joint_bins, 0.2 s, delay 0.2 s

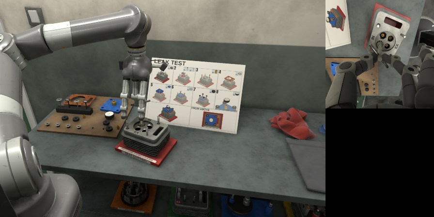R joints -30 72 -106 108 26 121 67, 486 -227 202, 0 -1 -100, -98 18 -1, 5, tips 0 -15 174, 30 95 177, 0 13 175, -30 99 175. Torso joints 709. Base. Camera -267 -322 622, 86 1 -52, 1 -100 0

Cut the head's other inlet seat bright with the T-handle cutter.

128 126 127 127 126 128 128 0 128 128 128 128 128 128 128 128 128 128 128 128 128 128 128 128
